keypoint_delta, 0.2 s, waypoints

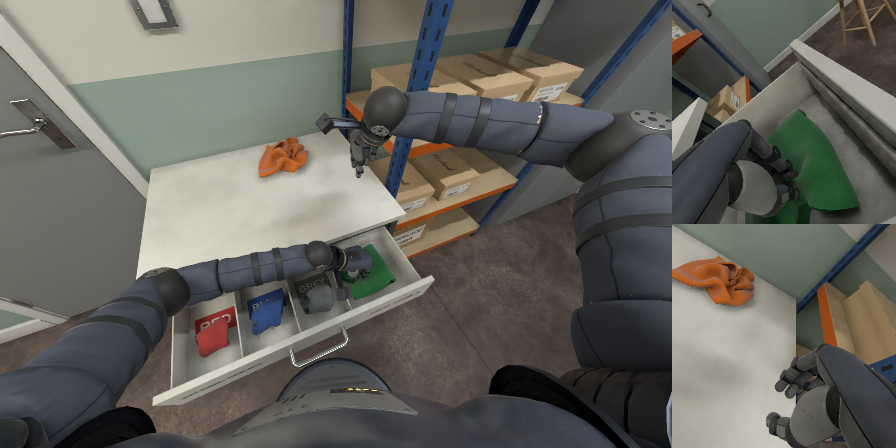R 57 374 480, 0 100 0, -10 0 100, 24, tips 15 27 124, 21 66 125, 4 67 125, -13 67 121, -28 68 110. L 80 649 306, 12 99 4, -91 13 -39, 3, tips 13 -32 126, 21 -50 125, 2 -49 126, -13 -47 121, -27 -49 109. Base. Head -5 52. Camera 1356, 0 79 62, 100 0 0

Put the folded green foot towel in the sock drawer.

R500500501499501503500501494t500500500i500500500m500500500r500500500l500499500 L500502500502500502494502498t506458480i497522489m503511493r500499500l500500500 B500500500 E500500
